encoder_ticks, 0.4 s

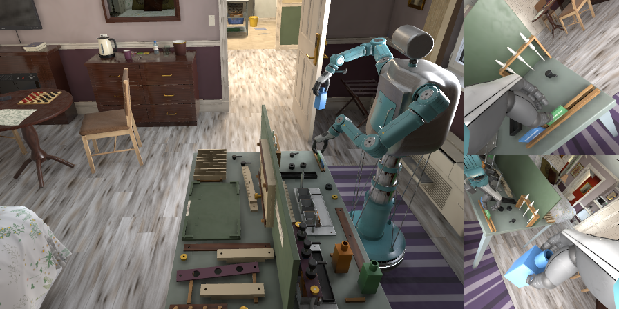R joints 66 109 -73 126 98 -40 -10, 334 -420 274, 0 0 -100, 91 42 0, 47, tips 15 15 125, 21 78 125, 4 78 125. L joints 43 4 -81 90 4 -86 81, 405 -58 57, 0 0 -100, -100 1 0, 17, tips 15 -31 125, 21 -63 126, 4 -63 125. Torso joints 421. Base. Camera 919 1518 1050, 0 -84 -54, -100 1 -2
2794,3290,1212,3483,3161,1588,1931,47,15,15,125,21,78,125,4,78,125,2543,2089,1122,3069,2094,1065,2967,17,15,-31,125,21,-63,126,4,-63,125,421,0,0,2048

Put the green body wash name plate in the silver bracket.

2794,3290,1212,3483,3161,1588,1931,33,16,28,123,21,70,124,4,73,124,2534,2086,1098,3021,2082,1113,2990,17,15,-31,125,21,-63,126,4,-63,125,421,0,0,2048
